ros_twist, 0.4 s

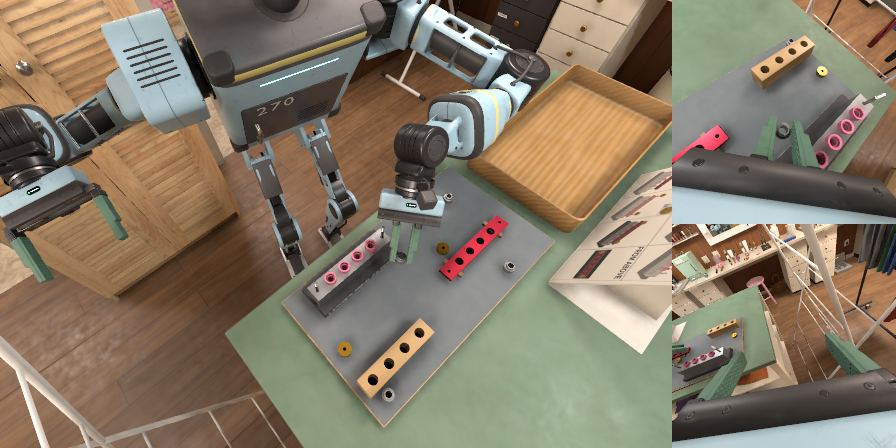R 363 -457 249, 87 12 -48, 9 -99 -8, 110. L 546 20 104, 51 -41 -76, -63 -78 0, 21. Base. Camera 761 -202 702, -48 20 -85, 46 89 -5

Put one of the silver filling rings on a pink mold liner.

right_twist: {linear: {x: 0.000, y: 0.000, z: 0.000}, angular: {x: 0.00, y: 0.00, z: 0.00}}
right_gripper: {position: 0.110}
left_twist: {linear: {x: -0.057, y: -0.225, z: 0.021}, angular: {x: 0.00, y: 0.01, z: -0.05}}
left_gripper: {position: 0.000}
cmd_vel: {linear: {x: 0.000, y: 0.000}, angular: {z: 0.000}}
